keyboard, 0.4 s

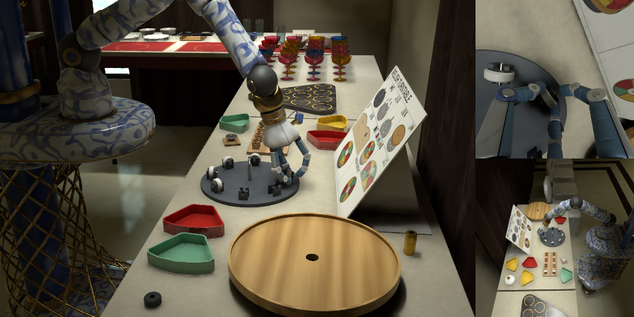R 127 541 1158, 30 95 -6, 31 -16 -94, 27, tips 0 -25 146, 14 8 143, -20 13 146. Base. Camera 574, -1 39 92, 100 2 0

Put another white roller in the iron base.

> z4 thumb 0 -7 2 index 2 1 0 middle -5 6 2
